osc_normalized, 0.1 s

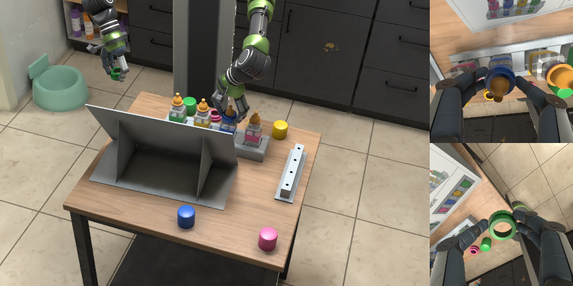R 504 -220 202, 0 0 -100, -71 -70 0, 39, tips 0 -28 145, 12 26 146, -12 31 146. L 567 145 125, 1 1 -100, -46 -89 -1, 41, tips 0 29 145, 12 -29 146, -12 -30 146. Base. Camera 1981 179 1299, -74 -4 -68, -9 99 4

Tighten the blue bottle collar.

[0.000, 0.000, 0.000, 0.000, 0.000, 0.000, 0.61, 0.000, 0.000, 0.000, 0.000, 0.000, 0.000, 0.000, 0.000, 0.000, 0.000, 0.000, 0.000, 0.003, -0.001, -0.342, 0.58, 0.000, 0.000, 0.000, 0.000, 0.000, 0.000, 0.000, 0.000, 0.000, 0.000, 0.000, 0.000]
